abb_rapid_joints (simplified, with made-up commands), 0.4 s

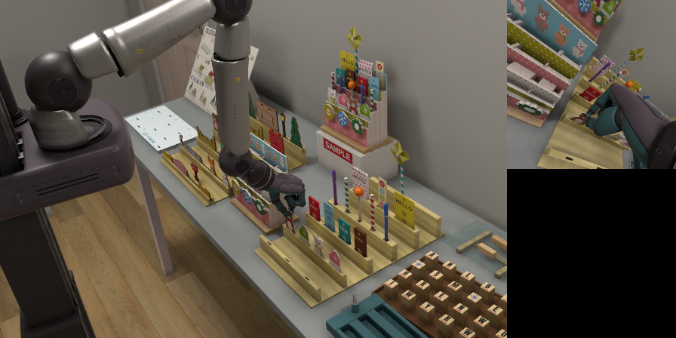R joints -3 77 0 109 -2 -46 -1, 491 43 98, 5 0 -100, 99 9 5, 0, tips 15 38 124, 17 51 125, 6 44 72, -10 40 64, -21 39 58. Torso joints 960. Base. Camera 81 -1037 917, 25 82 -51, 92 -36 -13
MoveAbsJ [-2.5,77.1,0.4,108.6,-1.9,-45.8,-1.0], v10, fine, tool0;
g_MoveTo 0.0;
Set_thumb [15.2,37.6,123.7];
Set_index [16.9,50.8,125.3];
Set_middle [6.5,43.9,72.2];
Set_ring [-9.7,40.4,64.1];
Set_little [-21.5,39.3,57.9];
Set_torso [960.1];
Set_base [0.0,0.0,0.0];

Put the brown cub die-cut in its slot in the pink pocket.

MoveAbsJ [-7.1,66.2,1.7,118.9,4.0,-45.2,-1.9], v200, fine, tool0;
g_MoveTo 0.2;
Set_thumb [16.0,43.8,122.0];
Set_index [17.9,46.8,124.3];
Set_middle [6.5,43.9,67.7];
Set_ring [-9.7,40.4,61.1];
Set_little [-21.0,40.0,55.0];
Set_base [0.1,0.0,0.0];
